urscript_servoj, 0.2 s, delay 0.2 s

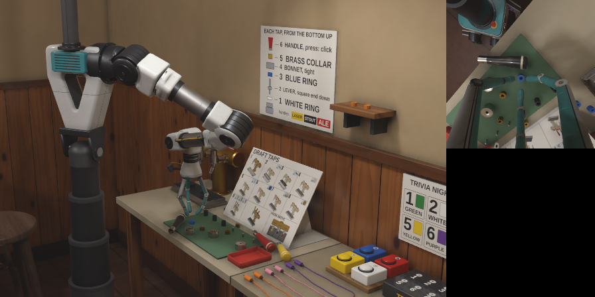R joints 21 60 -70 127 39 -76 83, 323 -247 59, 0 0 -100, 96 -28 0, 30, tips 0 -21 200, 18 10 200, -18 11 200. Torso joints 528. Base. Camera -1595 -1310 882, 87 42 -25, 43 -90 0
servoj([0.3744, 1.0534, -1.2282, 2.2131, 0.6866, -1.3336, 1.4555])
rq_move(212)
set_thumb([0.000, -0.021, 0.200])
set_index([0.018, 0.010, 0.200])
set_middle([-0.018, 0.011, 0.200])
set_torso([0.528])
set_base([0.000, 0.000, 0.0000])

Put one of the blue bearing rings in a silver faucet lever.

servoj([0.3434, 1.0034, -1.2466, 2.1103, 0.6409, -1.2741, 1.4321])
set_index([0.018, 0.011, 0.200])
set_base([0.000, 0.000, 0.0001])
